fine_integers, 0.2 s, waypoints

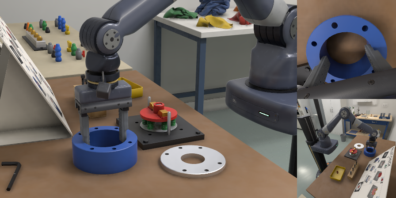R 634 80 909, 0 0 -100, 99 -13 -1, 72. Base. Camera 1043 947 1329, -48 -81 -33, -86 51 0
63382,7983,90916,-23561,-20686,14,7153,0,0,0

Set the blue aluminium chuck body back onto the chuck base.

63382,7983,91516,-23635,-20743,80,7953,-6,9,-1
